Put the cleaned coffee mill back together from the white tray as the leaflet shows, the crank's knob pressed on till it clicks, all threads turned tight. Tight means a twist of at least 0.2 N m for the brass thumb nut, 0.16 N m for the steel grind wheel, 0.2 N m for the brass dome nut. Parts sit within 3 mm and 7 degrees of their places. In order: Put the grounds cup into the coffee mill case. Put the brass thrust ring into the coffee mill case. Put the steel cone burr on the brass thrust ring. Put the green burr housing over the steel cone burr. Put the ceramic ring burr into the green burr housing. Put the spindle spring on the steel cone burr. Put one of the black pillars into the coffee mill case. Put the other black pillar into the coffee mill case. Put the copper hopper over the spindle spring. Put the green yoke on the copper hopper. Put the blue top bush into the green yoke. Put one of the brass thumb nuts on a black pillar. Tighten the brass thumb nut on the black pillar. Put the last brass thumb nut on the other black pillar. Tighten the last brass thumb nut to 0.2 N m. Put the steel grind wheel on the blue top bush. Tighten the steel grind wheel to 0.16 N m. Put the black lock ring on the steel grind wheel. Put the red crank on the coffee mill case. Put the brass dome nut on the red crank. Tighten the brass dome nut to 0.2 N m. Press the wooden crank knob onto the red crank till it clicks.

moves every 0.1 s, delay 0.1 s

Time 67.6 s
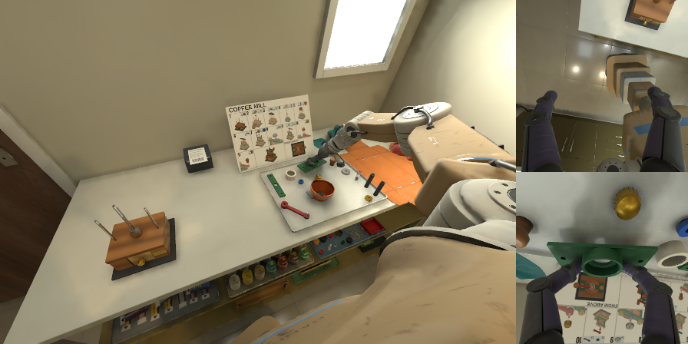C542 R563633417472585544416500445051t500466645i500534646e587548335 L395539245500600500581500559126t500575646i500426647e412474189 E464542

R454472465500503500500i500462487
R449475462500503500500
R449477463500503501500e498490502
R448477463500502501500e490489506
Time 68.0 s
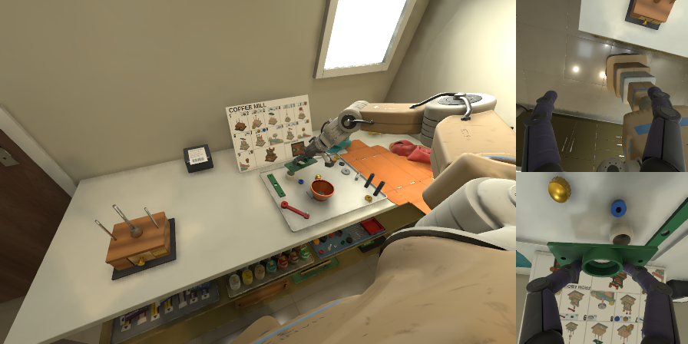C542 R544622403474585546414501450051t500466645i500534646e595542331 L395539245500600500581500559126t500575646i500426647e412474190 E464542

R448477463499502500500e483490509
R450479463499502500500e476490513
R449478463499502501500e469486515
R452479464499502500500
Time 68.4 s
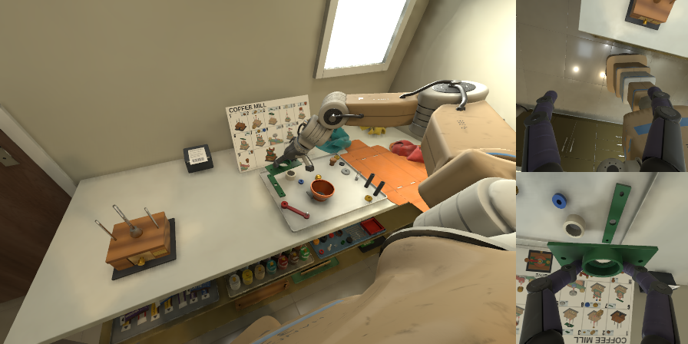C542 R523614389476585546412501452051t500466645i500534646e589537334 L395539245500600500581500559126t500575646i500426647e412474190 E464542

R459481470500502500500
R470486478500502500500
R485492488
R495496494
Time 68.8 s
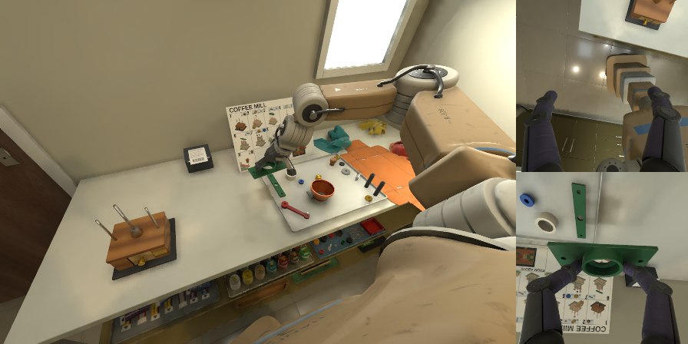C542 R508607378477585547411501455051t500466645i500534646e577532339 L395539245500600500581500559126t500575646i500426647e413474190 E464542

hold
hold
hold
hold
B501503500
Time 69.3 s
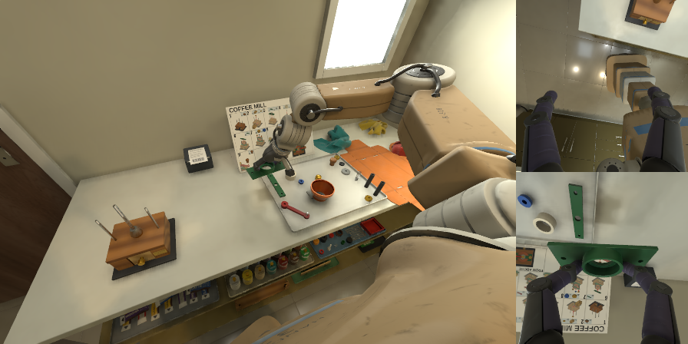C542 R508607377477585547411500455051t500466645i500534646e575532340 L395539245500600500581500559126t500575646i500426647e412474190 E464542

B504514500
B508528500
B511542500
B514551500
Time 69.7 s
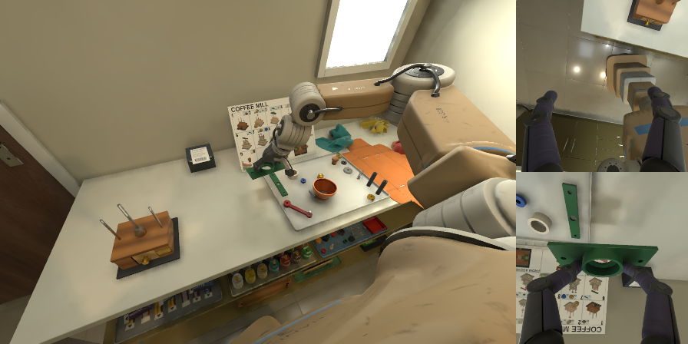C542 R507607377476585547411500455051t500466645i500534646e573531339 L395538245499600500581501559126t500575646i500426647e410474189 E464542

B516557500
B516557500
B514553500
B512545500
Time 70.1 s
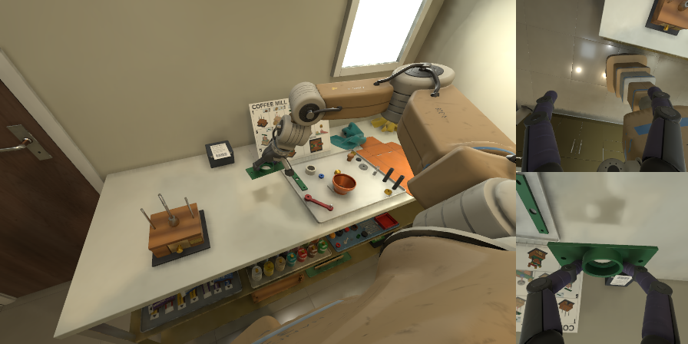C542 R508607378477585547411501455051t500466645i500534646e576531340 L395539245500600500581500559126t500575646i500426647e413474190 E464542

B509532500
B505516500
hold
hold
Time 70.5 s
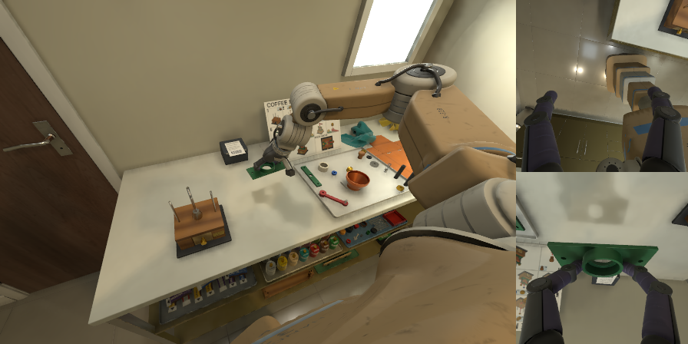C542 R509607378477585547411501455051t500466645i500534646e578532340 L396539245500600500581500559126t500575646i500426647e414474191 E464542

hold
hold
hold
hold
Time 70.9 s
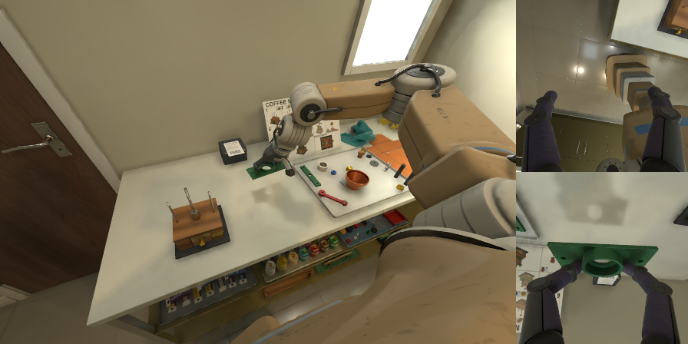C542 R508607377477585547411500455051t500466645i500534646e575532339 L395539245500600500581500559126t500575646i500426647e412474190 E464542

hold
hold
hold
hold
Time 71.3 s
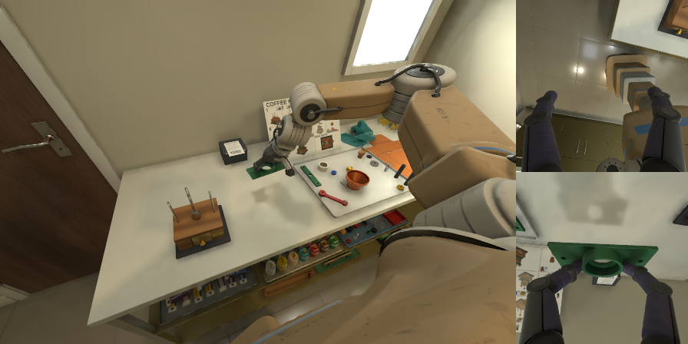C542 R508607377477585547411500455051t500466645i500534646e575532340 L395539245500600500581500559126t500575646i500426647e412474190 E464542

R493484494
R484472488
R468469477500501500500e465476503
R456474467500502500500e447466500
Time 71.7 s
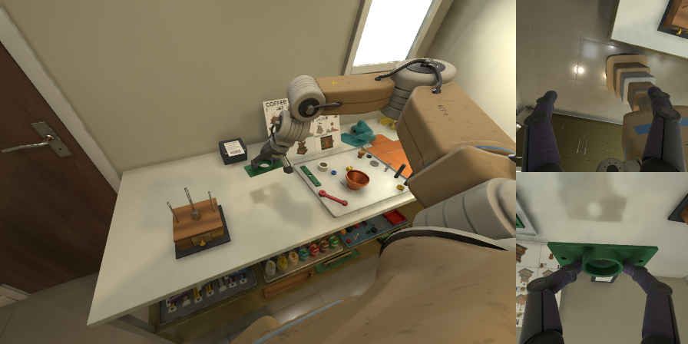C542 R505602376476585547411500455051t500466645i500534646e573529340 L395539245500600500581500559126t500575646i500426647e412474190 E464542

R449476463500503500500e436456492
R450477463500504499500e434457484
R451477463500504500500t500525492e436463477
R451478463500503500500e441472473
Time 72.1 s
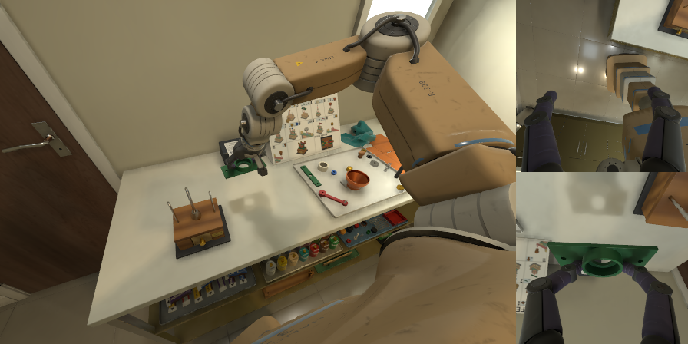C542 R486592362479585548409500459051t500466645i500534646e549513337 L395539245500600500581500559126t500575646i500426647e413474190 E464542

R450478462500502500500e443474466
R451479463499502500500e448479462
R451479464499502501500e452483458
R454482466500502501500e456491459
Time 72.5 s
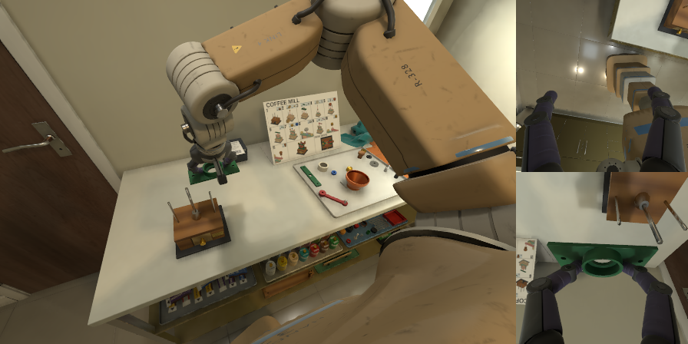C542 R465584347481585548407501463051t500466645i500534646e526501323 L396539245500600500581500559126t500575646i500426647e413474190 E464542

R467496474
R482511485
R494512495
R500505499500500500500
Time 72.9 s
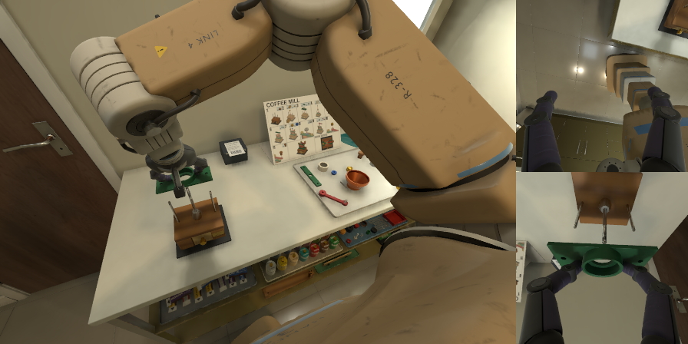C542 R451582337482585549406500465051t500466645i500534646e512501312 L396539245500600500581500559126t500575646i500426647e413474191 E464542

hold
hold
hold
hold
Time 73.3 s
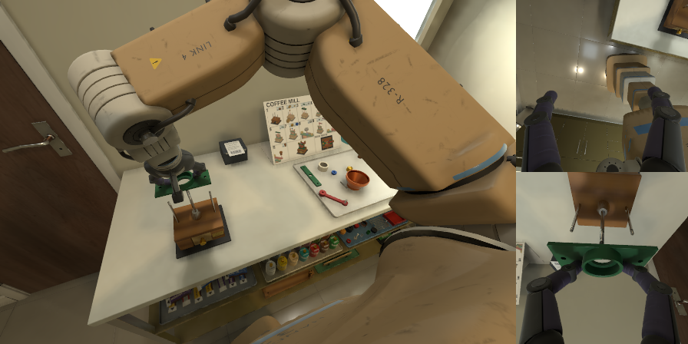C542 R450584336482585549406501465051t500466645i500534646e510502311 L396539245500600500581500559126t500575646i500426647e413474190 E464542

R503499501
hold
R503499501
hold
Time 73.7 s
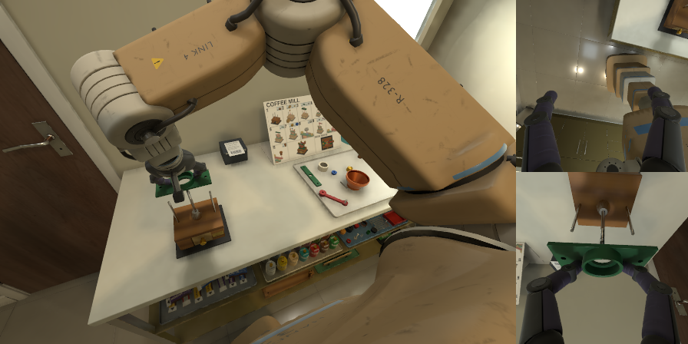C542 R450584337482585549406501465051t500466645i500534646e511502312 L396539245500600500581500559126t500575646i500426647e413474190 E464542

hold
hold
R502508499500500501500
R502518500
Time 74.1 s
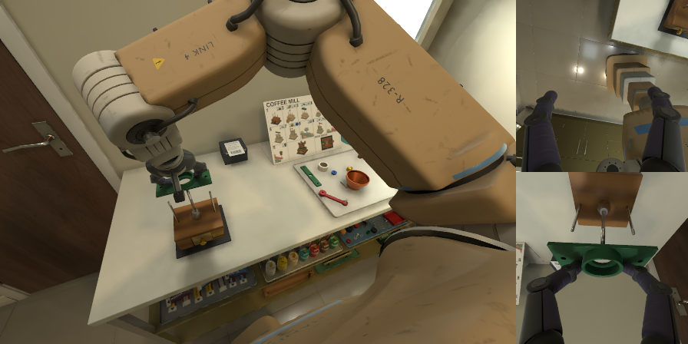C542 R450584337482585549406500465051t500466645i500534646e511502312 L396539245500600500581500559126t500575646i500426647e413474190 E464542

R502523500
R502520500
R502511499
R502503499
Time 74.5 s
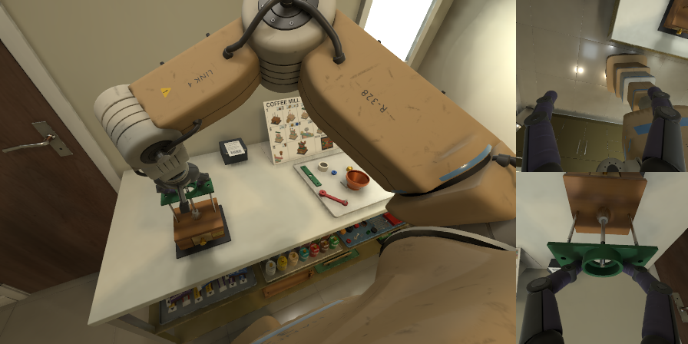C542 R451594337482585549406500465051t500466645i500534646e509507314 L396539245500600500581500559126t500575646i500426647e413474190 E464542

hold
hold
R501505499
R501510499
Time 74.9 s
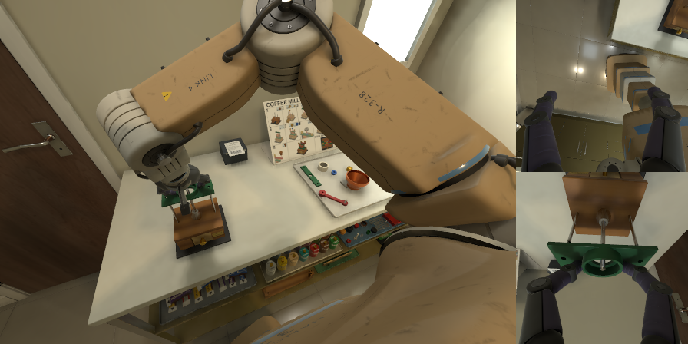C542 R451594337481585549406500465051t500466645i500534646e508508314 L396539245500600500581500559126t500575646i500426647e413474190 E464542

R502511499
R502507500
hold
hold
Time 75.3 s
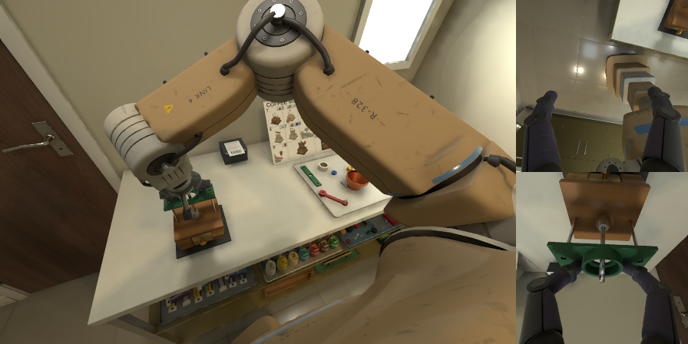C542 R451599337481585549406500465051t500466645i500534646e507510315 L396539245500600500581500559126t500575646i500426647e413474190 E464542

R502498499
hold
R502499499
R501505500
R501510500
R502507500
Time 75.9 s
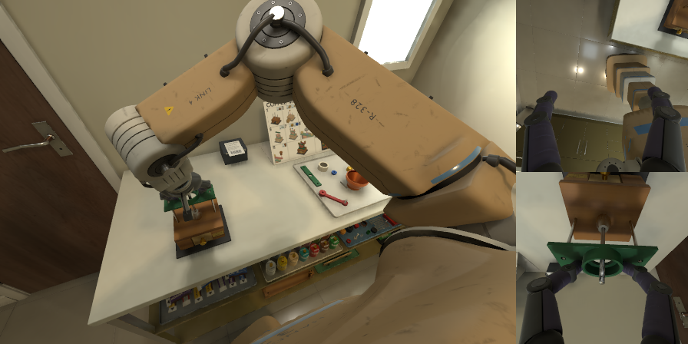C542 R450600337481585549406500465051t500466645i500534646e507511315 L396539245500600500581500559126t500575646i500426647e413474190 E464542

R502502499
hold
hold
R502509500e497505500
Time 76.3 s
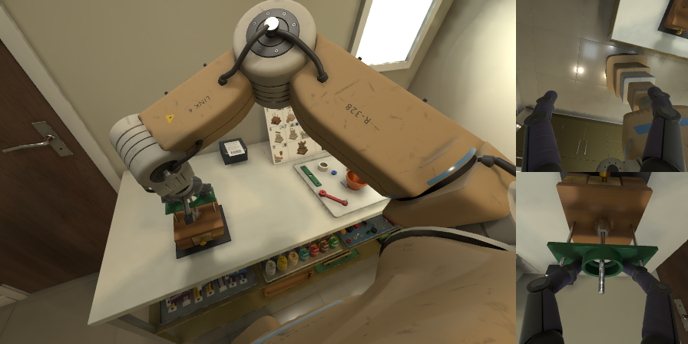C542 R450602336481585549406500465051t500466645i500534646e506513315 L396539245500600500581500559126t500575646i500426647e413474190 E464542

R502522500
R501531499499500501500e494527507
R501533499e495532509
R502531500
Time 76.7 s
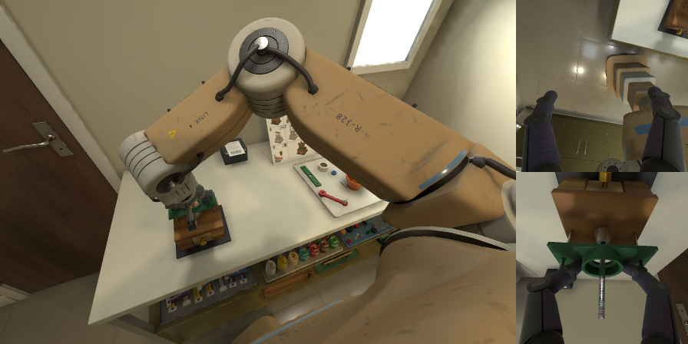C542 R450610337481585549406500465051t500466645i500534646e504518316 L396539245500600500581500559126t500575646i500426647e413474190 E464542

R502525499
R502516499
R502510499
hold
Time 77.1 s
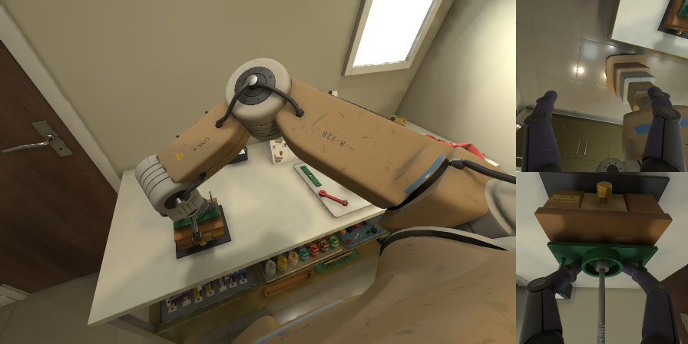C542 R451622336481586548406499465051t500466645i500534646e503528318 L396539245500600500581500559126t500575646i500426647e413474190 E464542

hold
hold
R501499500500500500500t500513497i500479495
Rt500501500i500499500
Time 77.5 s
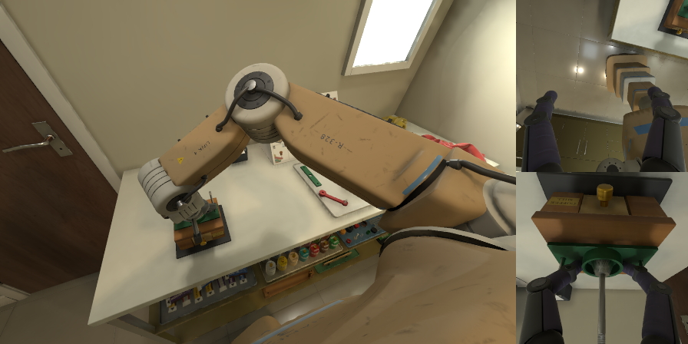C542 R451623336481586548406499465051t500466645i500534646e502529318 L396539245500600500581500559126t500575646i500426647e413474190 E464542

Rt500498500i500502500
Rt500496500i500504500
Rt500494500i500505500
Rt500494500i500505500
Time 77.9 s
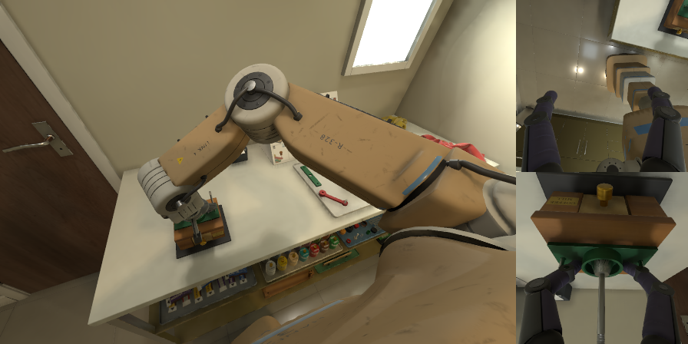C542 R450623337481586548406499465058t500463645i500537646e502529318 L396539245500600500581500559126t500575646i500426647e413474190 E464542

Rt500494500i500505500
Rt500496501i500505501
R503495496t500500501
R505488489
